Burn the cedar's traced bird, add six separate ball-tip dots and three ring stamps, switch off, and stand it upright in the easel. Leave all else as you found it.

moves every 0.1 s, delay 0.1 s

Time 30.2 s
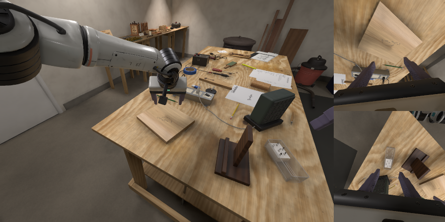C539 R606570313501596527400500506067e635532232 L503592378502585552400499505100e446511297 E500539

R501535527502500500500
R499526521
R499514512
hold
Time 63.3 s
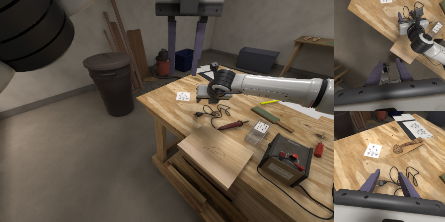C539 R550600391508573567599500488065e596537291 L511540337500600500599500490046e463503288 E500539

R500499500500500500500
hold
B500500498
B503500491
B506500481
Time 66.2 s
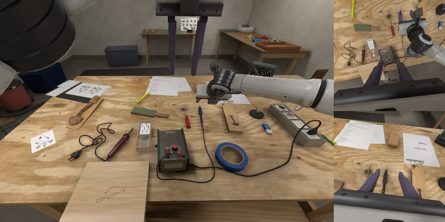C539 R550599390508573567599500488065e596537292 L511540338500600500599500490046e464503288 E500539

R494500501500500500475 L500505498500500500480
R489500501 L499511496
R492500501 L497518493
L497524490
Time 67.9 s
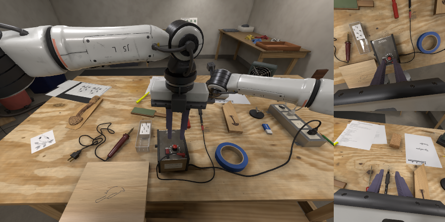C539 R547599391508573567599500489040e594537293 L507583320499600500600501491026e435519300 E500539

R499524503500501500500 L499530502500500499500
R499532504 L500533501
R499532503 L500526500
R501526501 L500514500
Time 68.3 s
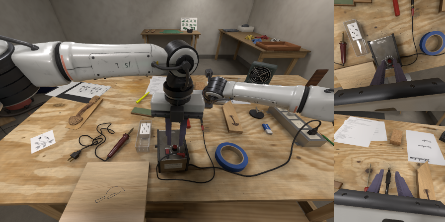C539 R547610392508574567599500488040e591544294 L507595320500600500600500491026e434525301 E500539

R500518500
R500510500
hold
L500500500
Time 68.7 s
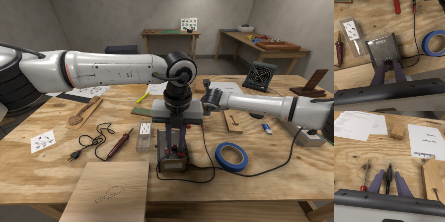C539 R547617392508573567599500488040e590546294 L507597320500600500600500491026e434525302 E500539

hold
R500500500500500500460 L500500500500500500474
hold
hold
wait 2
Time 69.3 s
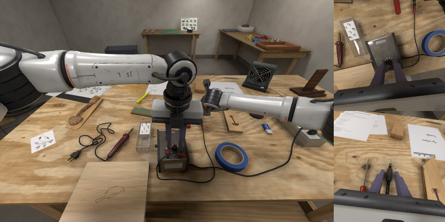C539 R547617392508573567599500488019e590546294 L507597320500600500600500491014e434526302 E500539

hold
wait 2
R500485499
R500470498499501501500e505481499
R500460495498501504500
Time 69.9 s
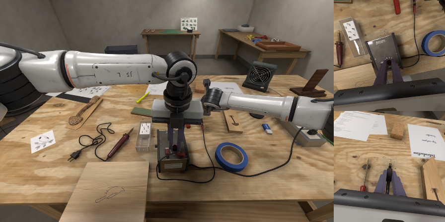C539 R547610392508574567599501487018e591542294 L507597320500600500600500491014e434525302 E500539

R500459488496502507500 L500500500500503500500
R501465476492504513500 L500500500500521500500
R501474465488505519500 L500500500500541500500
R502479459485507522500 L499500500500549501500
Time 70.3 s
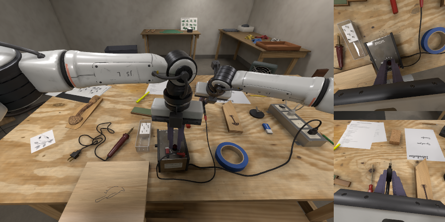C539 R547596384499579561597514482018e601535288 L507597320500600500595499470014e434526302 E500539

R501481456483508522500 L499500500500550500500
R500481455482508521500 L499500501500551500500
R501480455481509521500e522495481 L499500501500551500500e499500500
R502480455479509520500 L499500501501551500500
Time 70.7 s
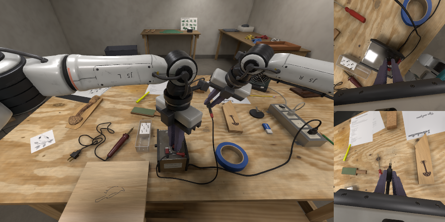C539 R547587365478588542585539465018e612534279 L507597320500600499548499412014e434528302 E500539

R502480455478509519500 L499500502501551500500
R501480454476509517500 L499500502500550500500
R502480454475509516500 L499500503500550500500
R502479455475509515500 L499500503501551500500
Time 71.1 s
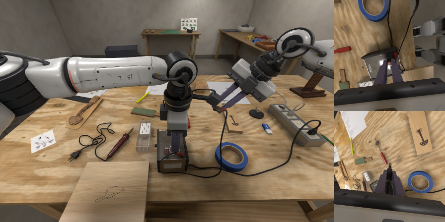C539 R548578345457588518566545440018e619534272 L507597319500600499475499403014e434530303 E500539

R503479455474508513500 L499500503501551500500
R503478454473507512500 L500500504501551500500
R503478455473507511500 L502500504501551499500
R504479456473507509500 L502500503501550499500
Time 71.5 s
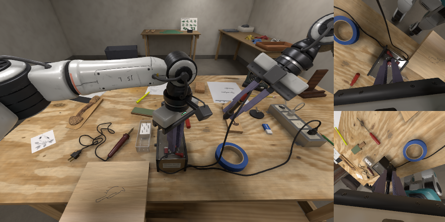C539 R548568325440580493550530419018e624535266 L506597319499600499414499448014e434532303 E500539

R504480460473506507500e507499489 L503500504501547499500
R504483467477504505500 L503500504501530499500
R503487475483502504500
R502493487490501502500
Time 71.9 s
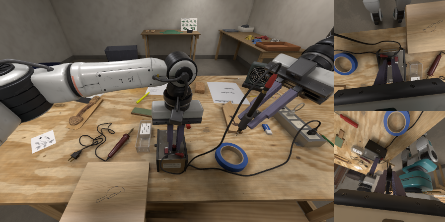C539 R550560308431567472541504409018e626535261 L506597319499600499400499500014e434533303 E500539

R501498497
hold
hold
hold
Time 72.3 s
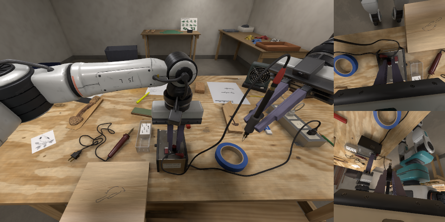C539 R550559306430564469541500409018e626535261 L506597319499600499400499500014e434533303 E500539

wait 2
R500502502
hold
R501501501
hold
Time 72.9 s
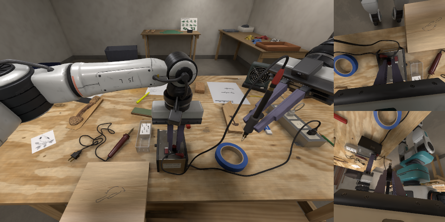C539 R550559306430564469541500409018e626535262 L506597319499600499400499500014e434533303 E500539

hold
L503500504501500499511
hold
hold
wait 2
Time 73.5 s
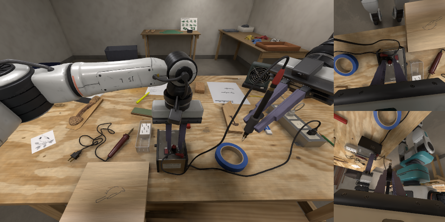C539 R550559306430564468541499409018e626535261 L507597320500600499400500500025e434533303 E500539

hold
hold
hold
L500496500
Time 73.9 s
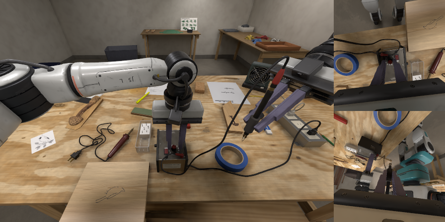C539 R550559306430564469541499409018e626535261 L507597320500600499400500500025e434533303 E500539

L500488500
L500482500
L500482500
L500487500
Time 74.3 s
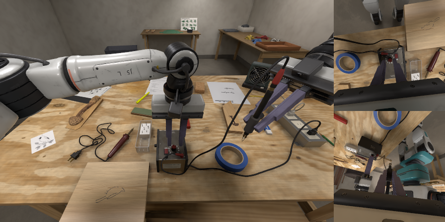C539 R550559306430564469541499409018e626535261 L507591320500600499400500500025e434530302 E500539

hold
L500499500
hold
hold
L498500500505500500475
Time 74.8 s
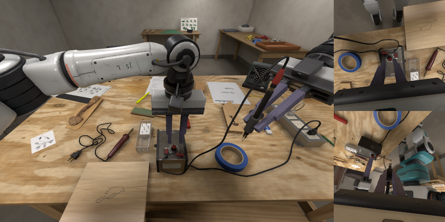C539 R550559306430564469541499409018e626535261 L507589320500600499400500500025e434529302 E500539

L496500501511500500500
L493500502516500500500
L491500502520500500500
L489502501521500500500
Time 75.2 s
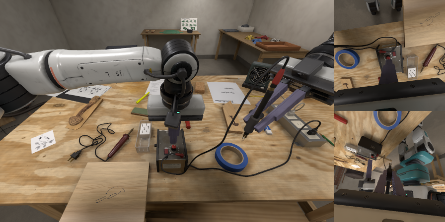C539 R550559306430564468541499409018e626535261 L504589321500597523400500500000e429526301 E500539

L488506500519500500500
L490513500513500501500
L494518499507500501500
L498517499503500500500
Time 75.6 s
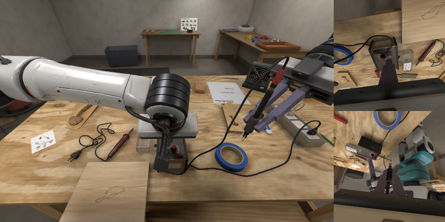C539 R550559306430564469541499409018e626535261 L500596320500590543400500500000e426526301 E500539

L499512500
L499508500
R497500500 L499508500
R485504497500498500500
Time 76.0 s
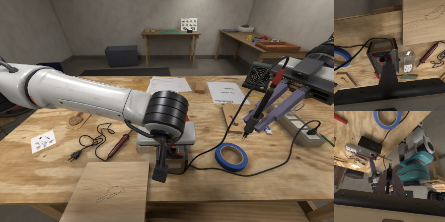C539 R549559306430564469541500409018e626535262 L500597321501590544400501500000e426527301 E500539

R471509494500495500500 L499505500
R458512491500493500500 L495491502
R449514490500492500500 L489476505
R445514488501492500500 L477466512
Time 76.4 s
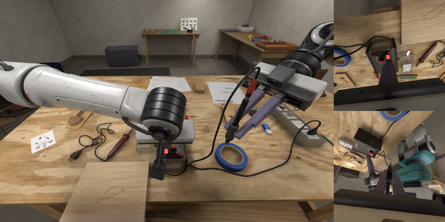C539 R529565302435565461551499414018e620536270 L496590322500590543400500500000e423525300 E500539

R444515487501492500500e474499529 L466466517
R443515487500492501500e471499529 L459469521
R443515488500493501500 L456472523
R444516487500493500500 L455472524
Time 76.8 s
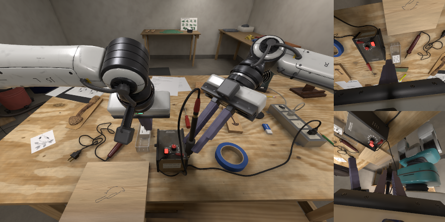C539 R507571297439565454560500420018e607536284 L481578331501590543400501500000e406521293 E500539

R443516488500494500500 L454472523
R443515488500495501500 L453472524
R443515488500495501500 L454473524
R443516489500495501500 L455472524e480495482
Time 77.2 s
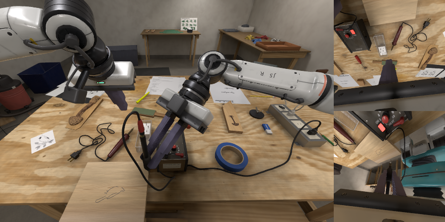C539 R482578292444565448568499427018e587538295 L461566342501590543400501500000e392520285 E500539

R443516489500496501500 L455472524
R444516489500497501500 L456474522
R447517490500498500500 L459475521
R456522492500499500500 L466480517
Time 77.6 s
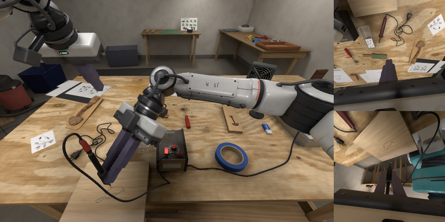C539 R457585287448564444573499431018e564542301 L442555352501590543400501500000e386519279 E500539

R468526495501500501500 L475485513
R483526498501500501500 L487491507
R494523500
R499514500
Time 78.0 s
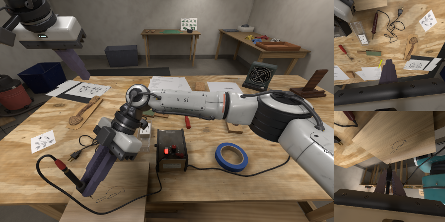C539 R448596286448564444573500432018e555548301 L435550356501590543400500501000e385518278 E500539

hold
hold
R500500501
hold
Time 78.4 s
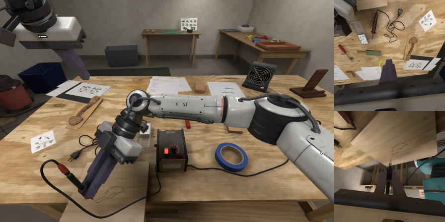C539 R448597286447564444573500432018e555548301 L435550356500590543400500500000e385518278 E500539

hold
hold
R508502503
R515505506
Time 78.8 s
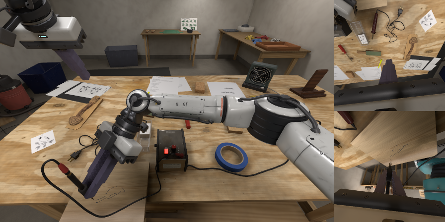C539 R449597286448564444573500432018e556548301 L435550356500590543400500500000e385518278 E500539

R518504507
R517501506
R510502504
R503504502
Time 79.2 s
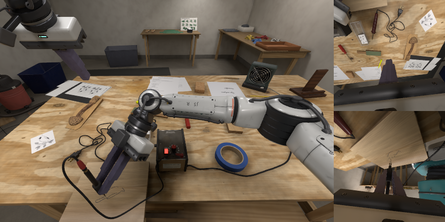C539 R456599289447564444573500432018e561549301 L435550356500590543400500500000e385518278 E500539

R500505500
R500504500
hold
hold
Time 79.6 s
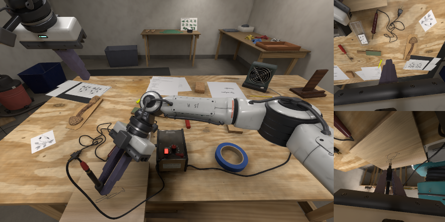C539 R456600289447564444573500432018e561550300 L435550356500590543400500500000e385518278 E500539

hold
hold
hold
hold
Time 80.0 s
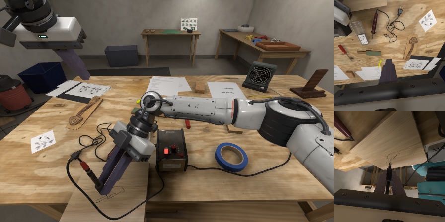C539 R456600289447564444573500432018e561550300 L435550356500590543400500500000e385518278 E500539

R500502500
R500503500
hold
hold
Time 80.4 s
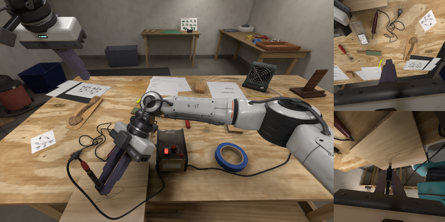C539 R456600289447564444573500432018e561550301 L435550356500590543400500500000e385518278 E500539

R499499499
R499496498
R498495498
R499497499
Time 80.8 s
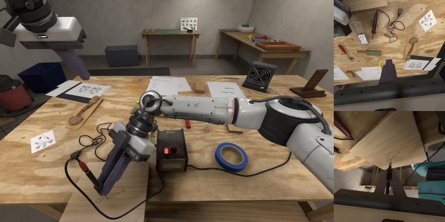C539 R455599288448564444573500432018e561549301 L435550356500590543400500500000e385518278 E500539

hold
hold
hold
hold
